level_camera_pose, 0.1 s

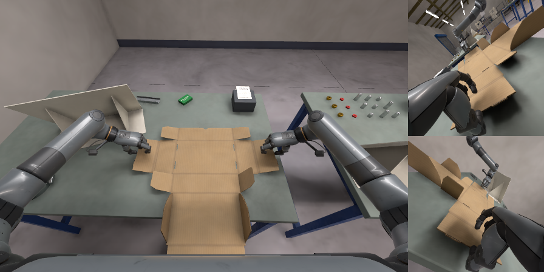R 295 629 395, -20 98 2, -97 -20 11, 24, tips 17 18 108, 26 72 109, 6 44 75, -13 40 67. L -279 629 397, 21 98 2, -97 21 -9, 24, tips 17 -18 108, 26 -72 109, 6 -44 75, -13 -40 67. Base. Head 0 52. Camera 659, 0 79 61, 100 0 0
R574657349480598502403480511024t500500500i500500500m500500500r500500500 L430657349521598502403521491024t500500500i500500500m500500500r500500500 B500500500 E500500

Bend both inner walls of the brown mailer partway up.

R571653349479598502403479510007t501509498 L434653349521598502403521491008t502491498i500499500
